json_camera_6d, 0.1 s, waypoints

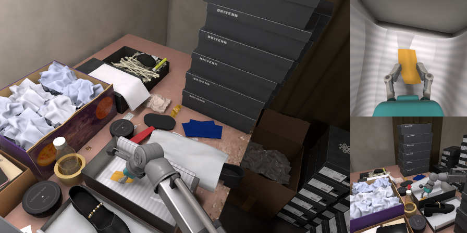R -182 208 803, -54 48 69, 26 -68 68, 40. Camera 746, 8 -70 -71
{"arm": {"position": [-0.182, 0.208, 0.803], "rotation": [-0.799, -0.551, -0.242, 0.262, -0.680, 0.685], "gripper": 0.040}}

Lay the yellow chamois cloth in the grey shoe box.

{"arm": {"position": [-0.179, 0.198, 0.793], "rotation": [-0.718, -0.618, -0.321, 0.276, -0.676, 0.683], "gripper": 0.042}}
